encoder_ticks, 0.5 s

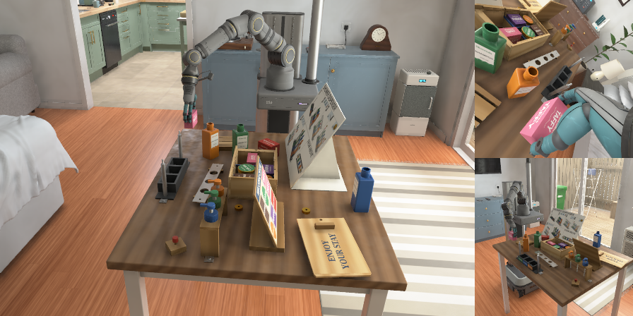R joints 39 45 -9 73 30 45 -60, 482 -346 156, -21 -3 -98, 98 -5 -21, 76, tips 13 -3 104, 18 85 105, 3 85 105. Torso joints 576. Base. Camera 1923 -19 692, -89 -9 -44, -10 99 1
2486,2564,1948,2878,2389,2561,1365,76,13,-3,104,18,85,105,3,85,105,576,0,0,2048

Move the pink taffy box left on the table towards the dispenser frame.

2509,2650,1983,2889,2413,2463,1312,61,13,7,105,18,77,107,3,81,105,577,0,0,2048
